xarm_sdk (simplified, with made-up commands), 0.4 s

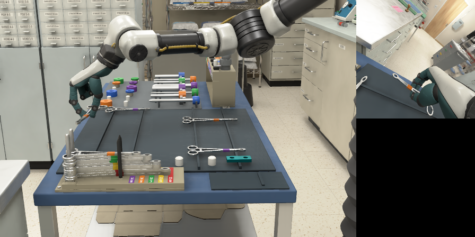R 442 -674 93, -1 0 -100, 69 -72 -1, 6, tips 15 37 124, 23 58 125, 7 58 125, -10 42 56, -22 42 51. Base. Camera 968 313 426, -61 -73 -31, -77 64 -1
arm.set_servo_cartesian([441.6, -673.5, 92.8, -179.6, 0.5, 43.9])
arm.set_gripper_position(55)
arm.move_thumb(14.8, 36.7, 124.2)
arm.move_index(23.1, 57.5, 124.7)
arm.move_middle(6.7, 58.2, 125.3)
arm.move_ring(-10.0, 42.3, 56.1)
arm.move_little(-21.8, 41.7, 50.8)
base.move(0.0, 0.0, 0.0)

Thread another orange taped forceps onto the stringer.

arm.set_servo_cartesian([464.3, -631.2, 112.1, -179.8, -0.3, 84.0])
arm.set_gripper_position(0)
arm.move_thumb(15.8, 51.7, 119.1)
arm.move_index(22.0, 51.2, 122.3)
arm.move_middle(5.5, 50.0, 121.5)
arm.move_ring(-10.5, 41.8, 56.8)
arm.move_little(-21.4, 41.6, 51.3)
